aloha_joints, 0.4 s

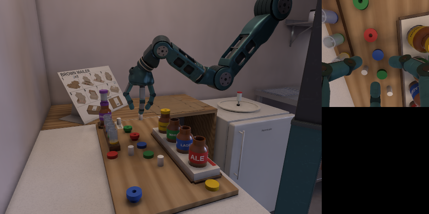R joints -59 34 90 -26 -87 -150, 396 422 1081, 7 2 -100, -93 -36 -7, 50, tips 0 -33 152, 29 17 152, -29 17 152. Torso joints 821. Base. Camera -162 963 1314, 62 -73 -28, -77 -64 0
[-1.031, 0.588, 1.569, -0.446, -1.510, -2.609, 0.34, 0.000, -0.033, 0.152, 0.029, 0.017, 0.152, -0.029, 0.017, 0.152, 0.821, 0.000, 0.000, 0.000]

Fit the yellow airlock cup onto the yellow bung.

[-1.061, 0.806, 0.993, -0.535, -1.175, -2.395, 0.34, 0.000, -0.034, 0.152, 0.029, 0.016, 0.152, -0.029, 0.017, 0.152, 0.821, 0.000, 0.000, 0.000]
